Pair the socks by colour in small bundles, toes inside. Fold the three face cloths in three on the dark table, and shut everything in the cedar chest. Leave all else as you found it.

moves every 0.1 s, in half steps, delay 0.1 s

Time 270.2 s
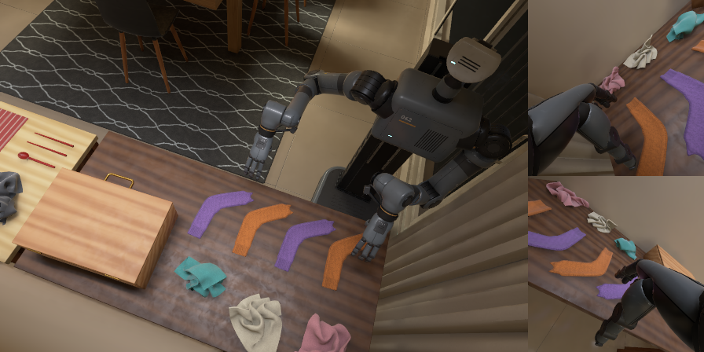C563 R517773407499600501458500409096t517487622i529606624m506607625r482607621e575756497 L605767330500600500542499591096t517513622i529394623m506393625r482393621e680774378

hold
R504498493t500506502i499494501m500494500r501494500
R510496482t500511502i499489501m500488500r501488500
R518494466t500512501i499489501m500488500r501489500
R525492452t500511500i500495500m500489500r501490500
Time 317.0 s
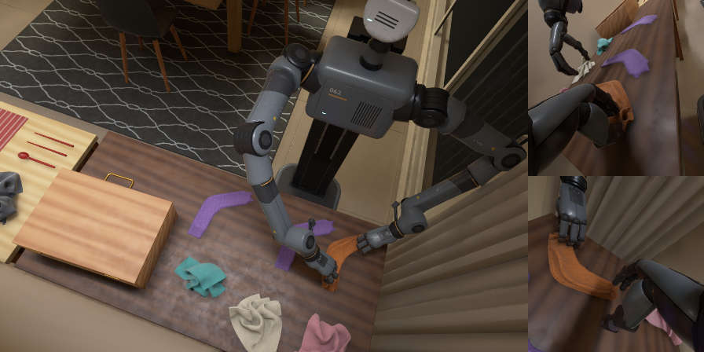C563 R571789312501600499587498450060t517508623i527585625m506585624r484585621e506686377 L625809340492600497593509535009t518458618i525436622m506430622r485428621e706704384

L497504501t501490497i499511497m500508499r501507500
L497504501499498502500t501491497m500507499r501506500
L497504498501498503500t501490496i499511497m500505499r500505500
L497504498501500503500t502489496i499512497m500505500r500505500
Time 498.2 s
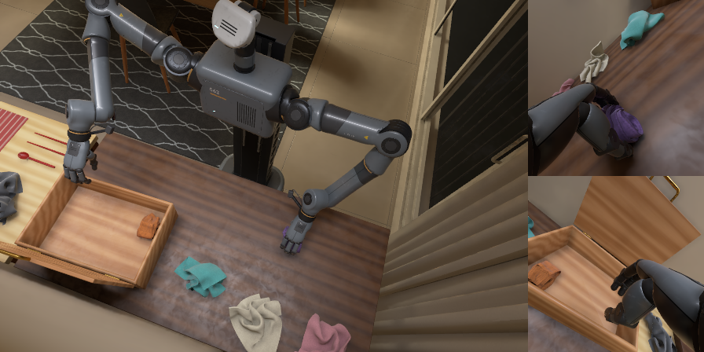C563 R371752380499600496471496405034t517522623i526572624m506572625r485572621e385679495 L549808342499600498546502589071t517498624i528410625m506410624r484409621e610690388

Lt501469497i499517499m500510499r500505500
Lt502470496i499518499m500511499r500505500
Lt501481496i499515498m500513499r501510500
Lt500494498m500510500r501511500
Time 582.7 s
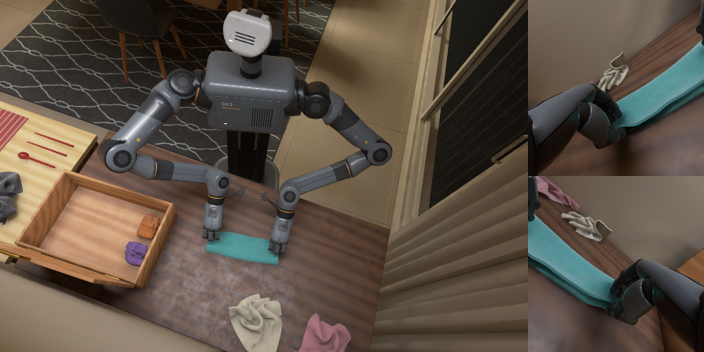C563 R476803346497598479484479404021t517528623i525565625m506565624r486565621e406713383 L532803335496598480515520597020t517472623i525435624m506435624r486435621e618738410

R500500517507500500500t500497500i500502500m500502500r500502500e503484495 L503500517506500499500t500503500i500497500m500497500r500497500
R502496518508500498500t500492500i501507500m500507500r499507500 L504496519508500498500t500508500i501493500m500492500r499493500
R503490521511500498500t500491500i501509500m500509500r499509500 L503492521512500496500t500509500i501491500m500491500r499491500
R504480519513498499500 L501480520514500497500
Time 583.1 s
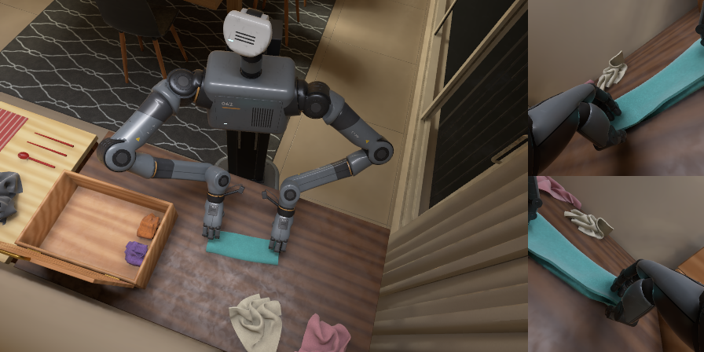C563 R477803350498599485484485403034t517522623i526572625m506572624r485572621e405711384 L533802339497599485515515598034t516478623i526428624m506427624r485427621e619736410

R504472515513498499500i500503500m500503500 L499470516514500497500
R504468508513500499500 L499468509512502496500
R502468501510500500500 L499470502509502497500
R501472496508500498500e501464498 L498472496508500498500e489496471
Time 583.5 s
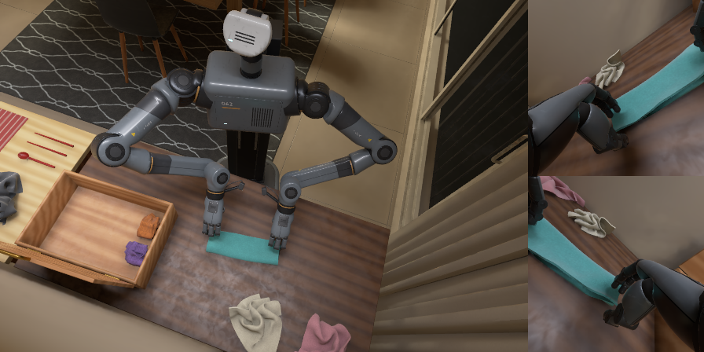C563 R477797352499600493484493401044t517517623i526577625m506577624r485577621e403706385 L532797341499600494516507599043t516483623i526423624m506423624r485423621e620732408

R503476492507500500500 L496476492e484488460
R502484494504500501500 L497484493503500499500e484486460
R501490496 L499490494e482496469
L500496500501500498500e484506477
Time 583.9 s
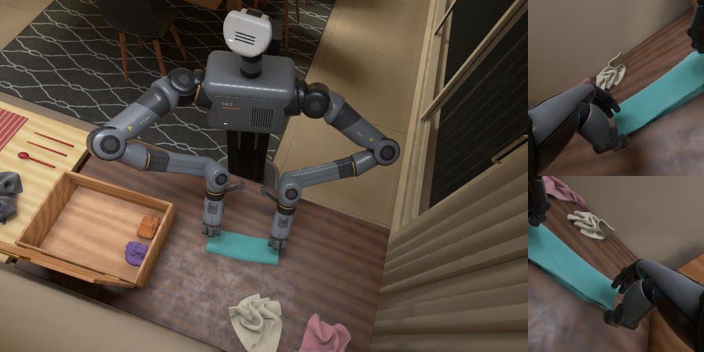C563 R478791350500600498484498401044t517517623i526577625m506577624r485577621e401700386 L531791339499600498516502599044t516483623i526423624m506423624r485422621e620728404

hold
hold
hold
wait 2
R501504506 L502504504
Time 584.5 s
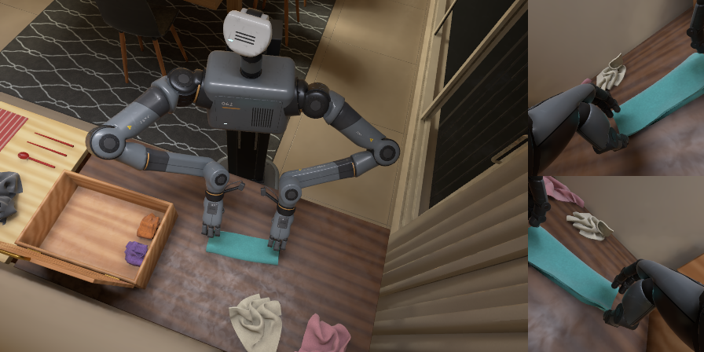C563 R478790349500600498484498401044t517517623i526577625m506577624r485577621e401700386 L531790339500600498516502599044t516483623i526423624m506423624r485422621e619728404

hold
L502504504
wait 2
R502510501497500501500t500506500i500495500m500495500r500495500 L501510503497500501500t500494500i500504500m500505500r500505500
R503516499493500503500 L497516501494502501500
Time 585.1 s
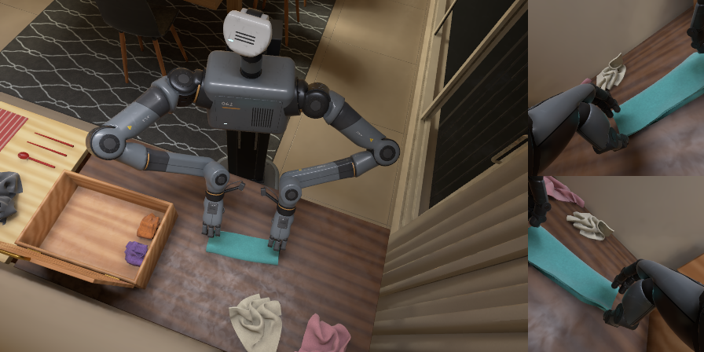C563 R478791350500600498484498401044t517517623i526577625m506577624r485577621e402700386 L531790339500600498516502599044t516483623i526423624m506423624r485422621e619728404

R505524496491502503500i500495500m500495500r500495500 L494524501489502502500i500504500m500505500r500505500
R508530496486502503500t500503500i500498500m500499500r500497500 L493532500486502503500i500504500m500503500r500503500
R508536496486502503500t501512498i500494499m500497499 L496538499486502503500t501494499
R506540494489500502500t500502500i500498500m500499500 L496540499489502502500t501500500i500500501
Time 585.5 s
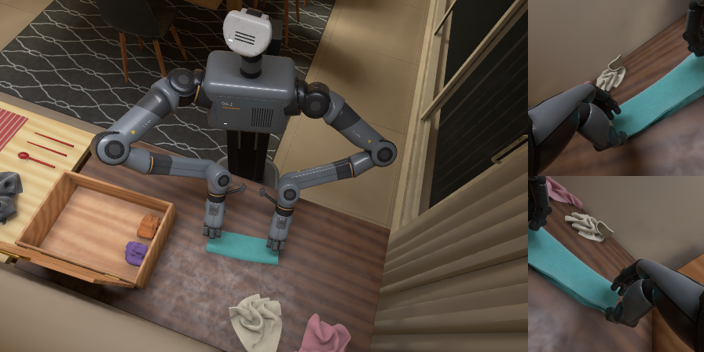C563 R479796348498599490483490402032t517524623i526571625m506572624r485571621e405707383 L530796337498599490517510598032t517477623i526429624m506429624r485428621e618734406

R505542496492500502500t501508498i500494499m500496499 L496542502492500502500t500497500i500501500m500502500
R503540499493500503500t500494501i500502501m500500501e523524487 L496542502493500500500t500502501m500500501
R502536501494500501500e519518489 L498538503494500501500i500501500m500499500
R502534501e513520495 L501532503m500499500
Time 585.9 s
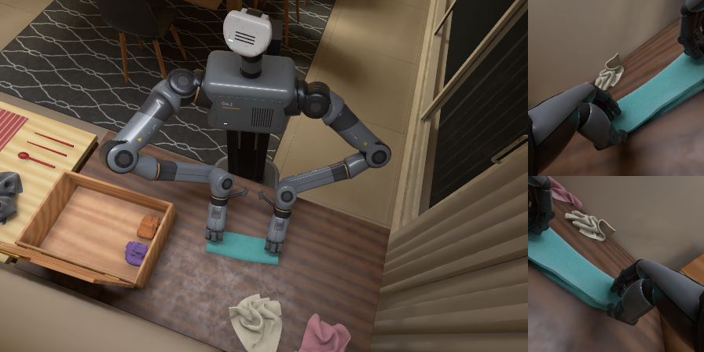C563 R480804346497599484483484403025t517528623i525568625m506569624r485571621e409713381 L529804337497599484517516597029t517475624i526430624m506430625r485429621e616740408

R501526503e509514497 L502526504t500501500
R501516503e511506495 L501516503
R501512503 L501512503
Ri500501500m500501500
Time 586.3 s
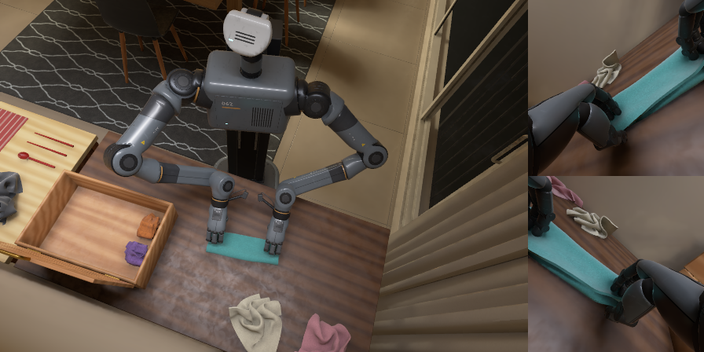C563 R480808346497598483483482403030t517523623i526570625m506570625r485571621e410715381 L529808336496598483517517597031t517477624i526430625m506429625r485429621e615741409

hold
R499510502502500501500
Rt500501500i500499500m500498500r500498500 Lt500498500i500502500m500502500r500502500
Rt500505499i500497499m500499499r501494500 L502510501500500500500t501493498i500504499r501506500
R498510499500500500500t501511498i499493499m500497500 Lt501484496i499509498m500505499
R498510499499500502500t502521494i499488497m500495498 L501510498498500499500t502475492i499514496m500507498r500505500
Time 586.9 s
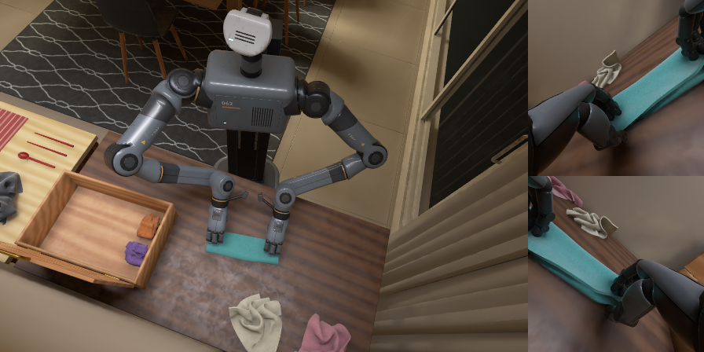C563 R480808346497598482483482403028t517524623i526569625m506569624r485568621e410715381 L529808336496598483517518597028t517475623i526431625m506430625r485431621e615742409

R499510502t503528490i499483495m500492498r500497500 Lt503474490i499516495m500508497
R499510502t502523491i499484495m500492498r500497500 L502508501500500500500i499513496m500508498r500503500
R499510502500500500500r500497500 L502508501500500500500t502485494i499512496m500507498r500503500
R499510502499500502500i499485495m500492498r500497500 L502508501498500499500t502484494m500507499r500503500
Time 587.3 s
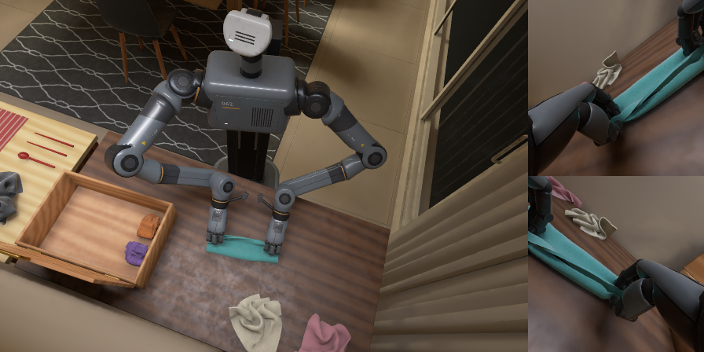C563 R480808344497598481483480403004t519543619i525563623m506565623r486563621e410716381 L528808335496598481517519597004t518458619i525439622m506436623r486436621e615742409

R497510501499500502500t502515494i499485495m500492498r500497500 L503510499497500501500t502483493i499513496m500507498r500503500
R497512501499500502500t502515493i499484495m500491498r500497500 L503510499497500501500m500508498r500503500e486502478
R498512499499500502500t502516493 L502508497497500501500t502482492i499515495m500508498r500503500
R497512498497500501500t502517492i499483494m500491497r500498500 L502510497497500501500m500508498
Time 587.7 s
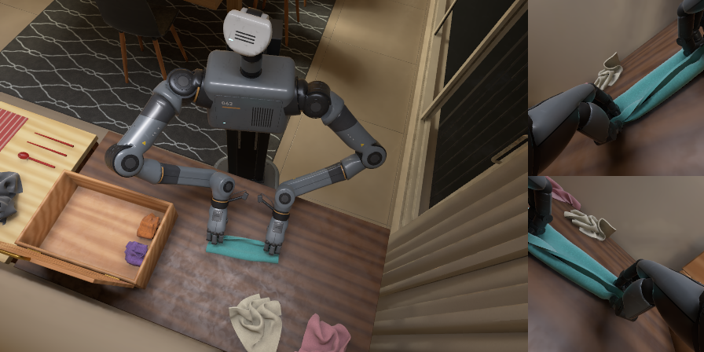C563 R480808344496597478483478404003t519543619i525562624m506563624r486560621e411717380 L528808335496598478517522596002t518457620i525440623m506439623r486440621e615742409

R497512498496500502500m500491497r500498500 L501510498497500501500t503481491i499515495r500502500
Rt502518492i499483494m500491497r500498500 L503510499m500508498r500502500
Lt503480491i499516494
Ri499482494m500491497 Lr500502500
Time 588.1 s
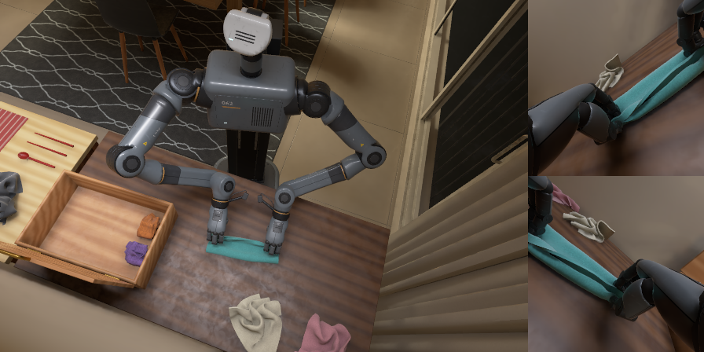C563 R480808343496597475483475405003t519543619i525561624m506562624r487557621e411717380 L528808334495597476517524595001t518458620i525440624m506440624r487443621e615743409

Rr500499500 Lt503479490i499516494m500508497
Rt502519491i499482493m500490496 Li499517494r500502500
R496512502t502520491r500498500 Lt503478490
Lm500508497
R497510501 L504508501
R497504501i498481493 L503502499t503477489i499518493m500509497r500502499
R498496499504500501500 L503496499
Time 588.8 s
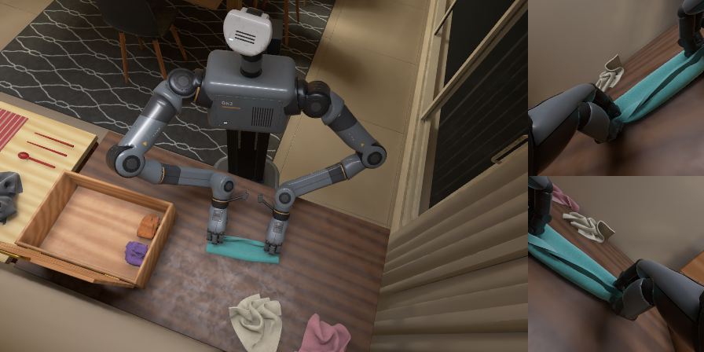C563 R480807343496597475483475405002t519543620i525561625m506562624r487556621e411717381 L528807334495597476517524596000t518458621i525441625m506441624r487444621e615742409

R498488499m500490496 L503488499503500499500r500502500
R498480499503500499500t502521490e498474496 L503480499503500499500m500509496r500502500
R500476500503500499500m500489496r500499500 L501476498503500499500t503476488i498519492
R500478500i498480492 L500478500
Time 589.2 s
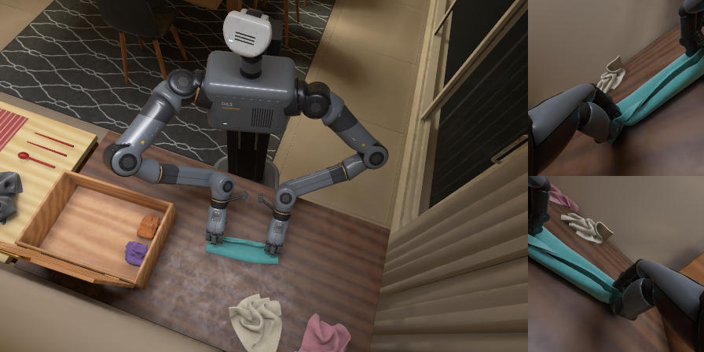C563 R479803342496597478483478404002t519543620i525561625m506561624r487555621e409713381 L528803333495598478517522596000t518457621i525441625m506442624r487447621e616740408

R500482500502500501500 L502482501501500498500
R501488503t502522490r500499500 L502488501
R501492503502500501500 L502492501501500498500
hold
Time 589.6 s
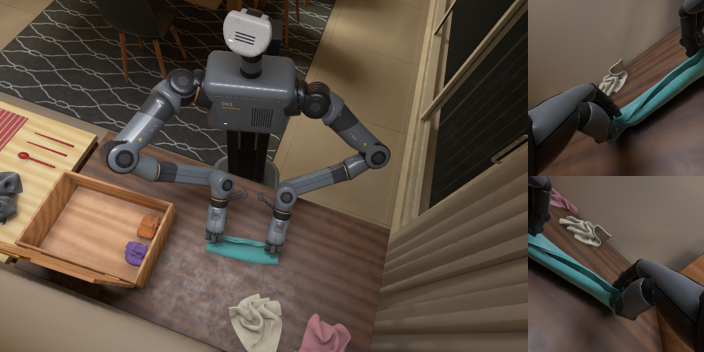C563 R479800342496598479483479404002t519543621i525561625m506561625r487554621e408711381 L528800333496598479517521596000t518457621i525441625m506442624r487447621e616738407

Rm500489495
Rt502522489i498479491
Rr500499500
R501500503 L502502504
R499494502 L502494501
R500484500501498498500 L501484498501500498500
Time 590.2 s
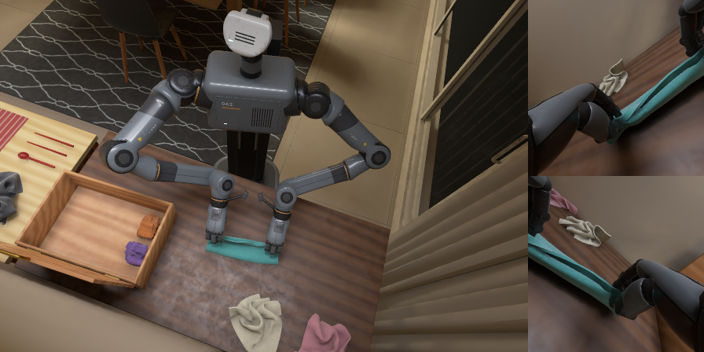C563 R479799342496598479483479404002t519543621i525561625m506561625r487553621e408710381 L528799332496598480517521596000t518457621i525441625m506442624r487447621e616738407

R501472496503498499500e498472499 L501472498503500499500
R498462492e498466499 L501462496503498499500
R497454491503498499500e493462503 L499454494503498499500e487494472
R496452488504498501500e490460508 L499452494503498499500e488476461
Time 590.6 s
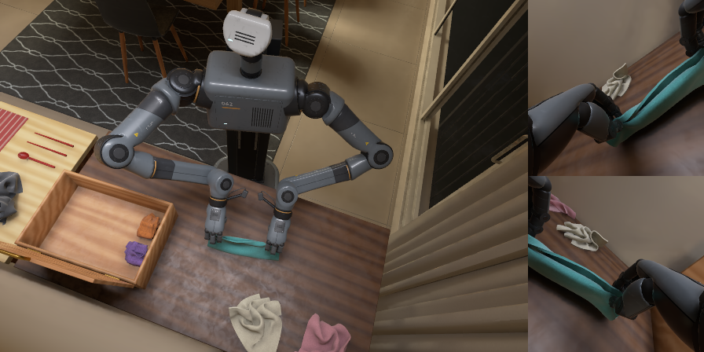C563 R479790339497598481484481403002t519543621i525561625m506561625r487553621e405703382 L528790331496598482516519597000t518457621i525441625m506442624r487447621e617735405

R495448487504498501500e489462509 L498450496504498498500
R493448486503496499500e489462512 L496448495504496498500
R491450484503494499500e488460514 L493450496503494499500
R488452485503492499500e486462517 L492452497503492499500
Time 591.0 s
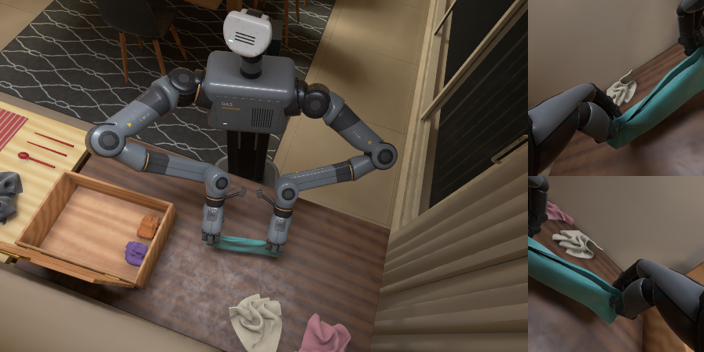C563 R478779335498599484487484402002t519543621i525561625m506561625r487553621e401694386 L527779329497599484513516598000t518458621i525441625m506442624r487447621e617729399

R488450482503490499500e488464518 L491450499503490499500
R488450482502488501500e490466518 L492452502503488499500
R486452481502488501500 L489452502501488498500
R486454481502486501500 L489454502501488498500
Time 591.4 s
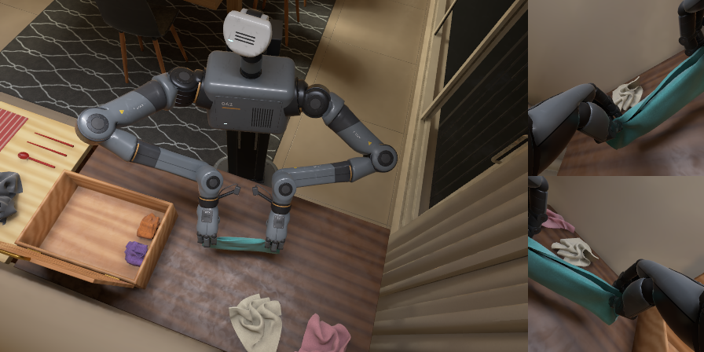C563 R475768331499599485495485401002t519543621i525561625m506561625r487553621e397686393 L525768328499599486505514599000t517458621i525441625m506442624r487447621e614727394

R486452481502486501500 L488452504501486498500
R485454483500486500500 L487454508501484498500
R485458483500484500500 L486458507500484500500
R487464484500486500500 L486464507500486500500
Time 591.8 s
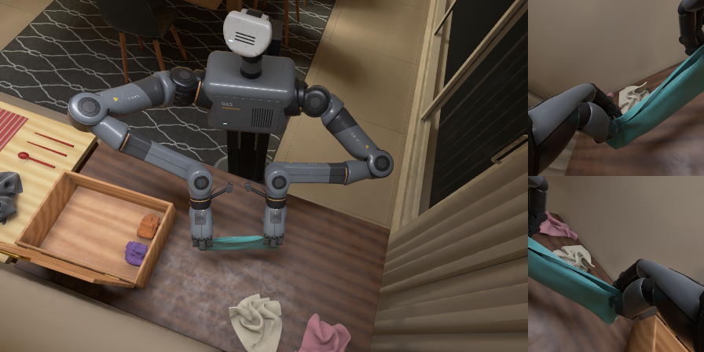C563 R472757326501599486506486401002t519543621i525561625m506561625r487553621e392681400 L522758329500599486494514599000t517458621i525441625m506442624r487447621e608726387

R489476488500490500500 L490474508499490497500
R492484494500492500500 L494484506499492497500
R496494499 L497494505
R499500502
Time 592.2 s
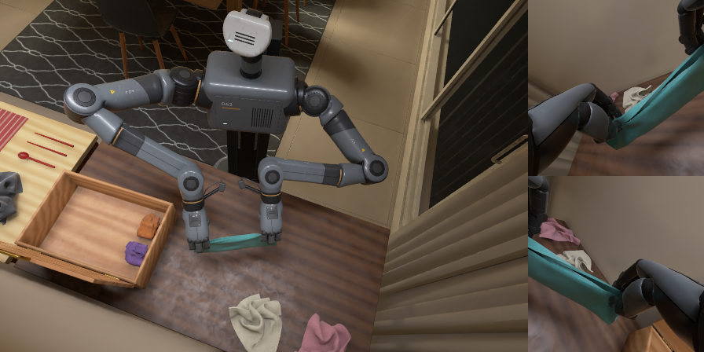C563 R470753323502599486512486402002t520543621i525561625m506560625r487553621e391679404 L520753329502599486488514598000t517458621i525441625m506442624r487447621e604726384

hold
hold
hold
B501500496
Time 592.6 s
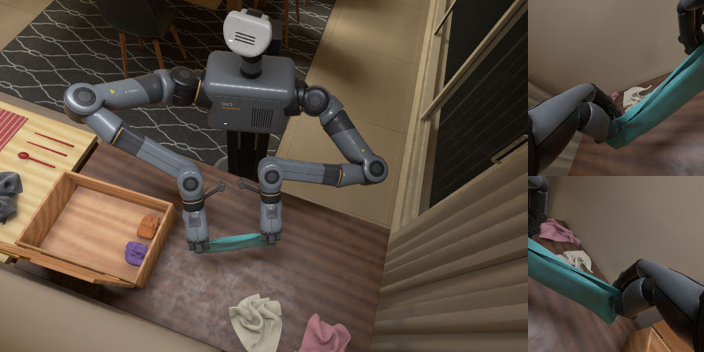C563 R470753323502599486512486402002t520543621i525561625m506560625r487553621e391679404 L520753329502599486488514598000t517458621i525441625m506442624r487447621e604726384

B502500488
L501502503 B505500475
R497502505 L499502502500500500500 B508500463
R493504503 L496502499 B510499452
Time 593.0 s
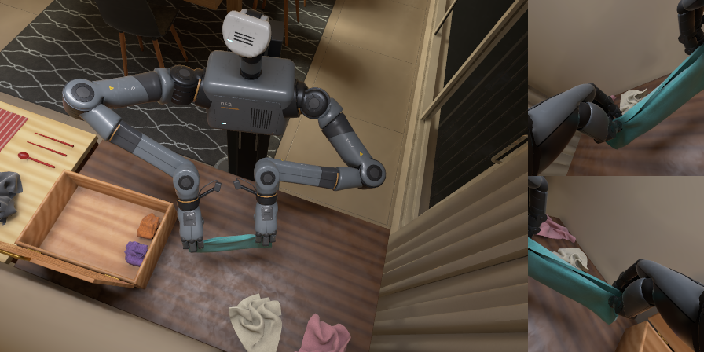C563 R462753325501599486506486401002t519543621i525561625m506560625r487553621e387679408 L512753328501599486494514599000t517458621i525441625m506442624r487447621e599726375

B511499443
B513499435
R492518468 B516499430
L495510482 B517499425
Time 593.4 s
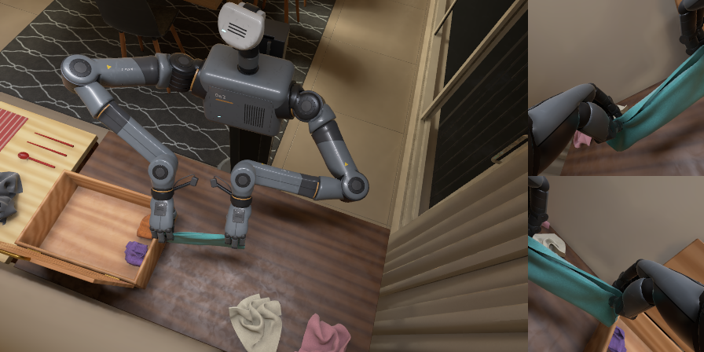C563 R436754329498599486487486402002t519543621i525561625m506561625r487553621e380680423 L486754322498599487513514598000t517458621i525441625m506442624r487447621e579726353

B517499421
B516499420
Lm500508497 B516498422
Lr500501500 B516498425
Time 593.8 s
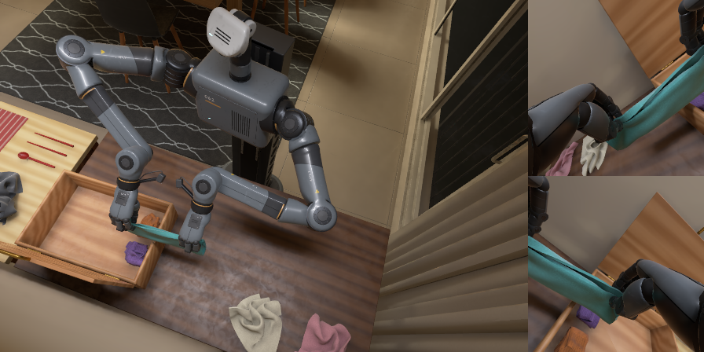C563 R409753340496599486468486406002t518543621i525561625m506561625r487553621e375680440 L456753324496599487533514593000t518458621i525441625m506443624r487447621e558726336

B515499432
B513499439
B511499447
B509499456
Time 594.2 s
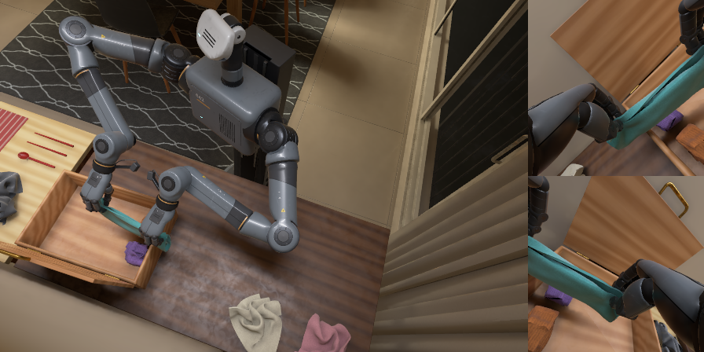C563 R384754357493599488448486416002t517543621i525561625m506561625r487553621e372680465 L426754330493599488552514584000t519458621i525441625m506444624r487448621e524726319

L504498501 B507499468
R502500497e502492494 B505499480
R503500495
R504498498 L504500498
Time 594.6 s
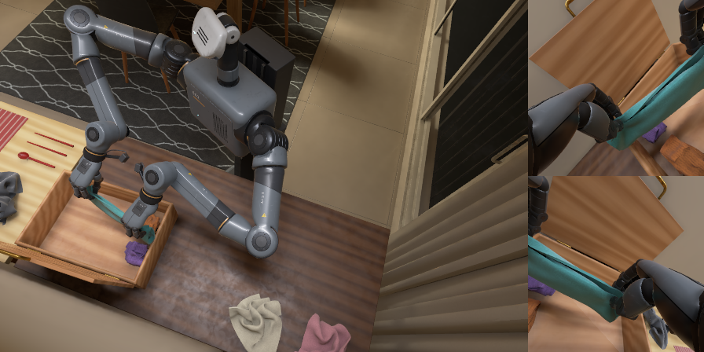C563 R377754363492599488442486420002t517543621i525561625m506561625r487553621e373679472 L417754334492599489558514580000t519458621i525441625m506444624r487448621e515726316

hold
L503498502
hold
hold
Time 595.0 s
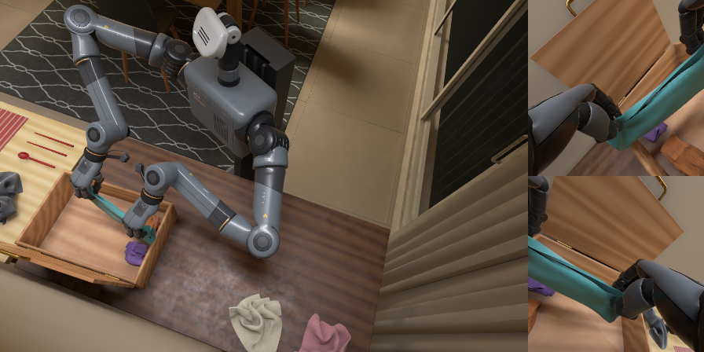C563 R378753363492599488442486419002t517543621i525561625m506561625r487553621e373679471 L418753334492599489558514580000t519458621i525441625m506444624r487448621e515726316

R491500496500498500500 L493500500500498500500 B500500500
R481500492501496503500 L486500500500496500500
R469500489501494503500 L474500499500494500500
R458500484501492503500 L465500498497492501500
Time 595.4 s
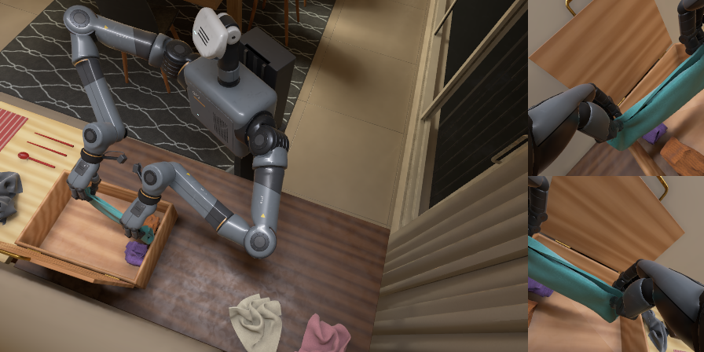C563 R375753361491599489444486418002t517543621i525561625m506561625r487553621e373679471 L416754333492599489556514582000t519458621i525441625m506444624r487448621e513727316

R449502480501490503500 L459502496497490501500
R447502479501490503500 L456504494499488502500m500508496
R447502479498490503500 L456502494499488502500
R450502478498490503500e498500484 L458502494499490502500
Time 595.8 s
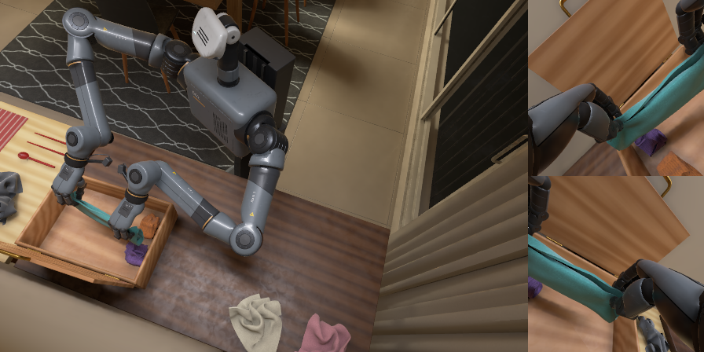C563 R363754356490599488452484414002t517543621i525561625m506561625r487553621e372680469 L406754332493599487548515586000t519458621i525441625m506444624r487448621e501728319

R450504478499490504500e499498480 L458504494498490503500
R451504476499490504500e498500477 L458506494496490502500
R454506476499492504500 L460506492497492501500
R454506476498492503500 L460508492499492502500
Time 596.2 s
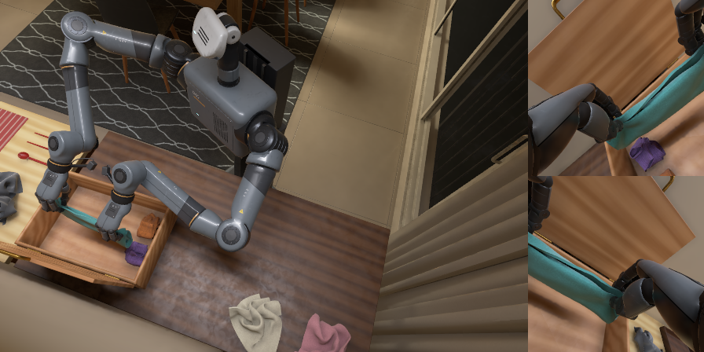C563 R352755351488598487458483411002t518543621i525561625m506561625r487553621e372680464 L397755330494599485541517589000t518457621i525441625m506444624r487448621e492728322

R455512477498492503500 L462512491499492502500
R455516477498492503500 L463516490496492502500
R458522476499492504500 L462522489496492502500
R458526476499492504500 L463528487499492502500
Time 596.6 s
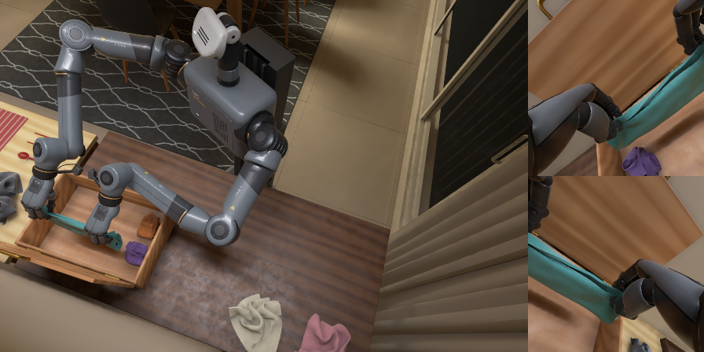C563 R342759345487598485465482408002t518543621i525561625m506561625r487553621e371682457 L388759328494598482536519592000t518457621i525441625m506443624r487448621e484728325

R459532475498494503500 L465534488499494502500e473500515
R461536476498494503500 L465536488497494501500
R466534479499494502500 L467534488497494501500
R472530481499496502500 L473532489498494503500
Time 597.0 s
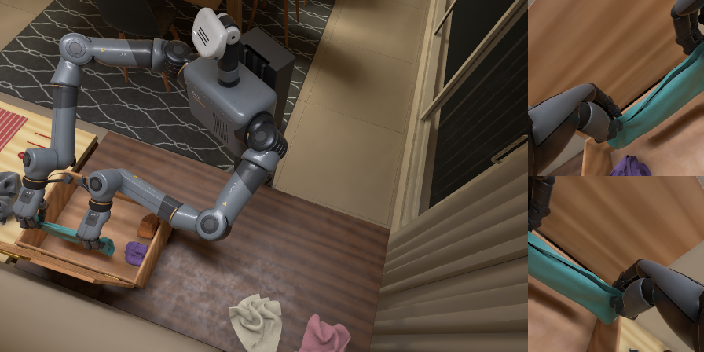C563 R334767340486598484469481407002t518543621i525561625m506561625r487553621e371687449 L381767325495598481531520593000t518457621i525441625m506443624r487448621e478729330

R480522484498496503500 L481524492
R487516491 L489516495499498502500
R493506496 L497508498
R498500499
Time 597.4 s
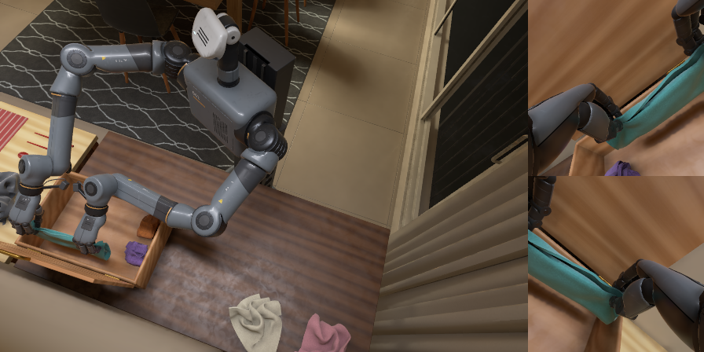C563 R331771338486598483471480406002t518543621i525561625m506561625r487553621e372690445 L377771323494598480529521594000t518457621i525441625m506443624r487448621e476730332

hold
hold
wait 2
R498498499 L498498499
R497496498 L498496499
